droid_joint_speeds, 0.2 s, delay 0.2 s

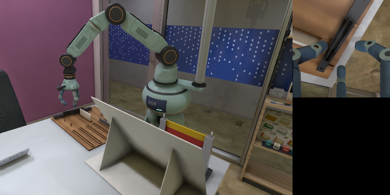R joints 43 47 89 8 39 56, 387 -386 77, -1 0 -100, -26 -97 0, 54, tips 0 -35 146, 30 18 147, -31 18 147. Torso joints 282. Base. Camera 994 461 491, -82 -47 -34, -52 85 7

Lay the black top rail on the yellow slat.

[-0.01, 0.16, 0.00, 0.03, -0.15, 0.00, 0.62, 0.000, 0.000, 0.000, 0.000, 0.000, 0.000, 0.000, 0.000, 0.000, 0.000, 0.000, 0.000, 0.00]
